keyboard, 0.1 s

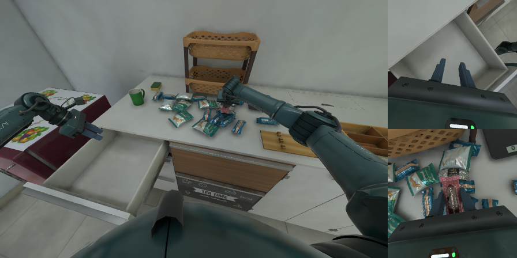R 185 407 632, 14 77 62, 97 0 -22, 36. L -416 409 391, 44 87 21, 43 1 -90, 33. Base. Head -8 44. Camera 1433, 0 69 72, 100 0 0

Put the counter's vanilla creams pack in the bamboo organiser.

R> x1 B -2 -7 -2.6
